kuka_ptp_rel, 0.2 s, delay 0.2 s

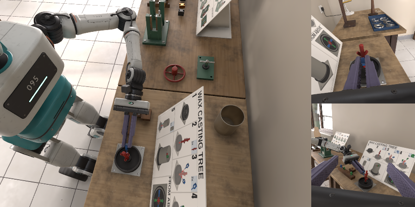R joints -10 30 80 137 -44 94 -17, 246 -292 295, 59 80 -7, 80 -59 -7, 128. L joints 67 47 -84 113 -69 24 -41, 439 -45 87, 14 -92 -37, -99 -16 1, 11. Torso joints 249. Base. Camera 629 -199 794, -17 43 -88, 95 30 -4

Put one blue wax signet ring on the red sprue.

L: PTP_REL {A1 -0.18, A2 -0.34, A3 -0.23, A4 -0.21, A5 -0.34, A6 -0.30, A7 0.06}
L: GRIP(0.0)
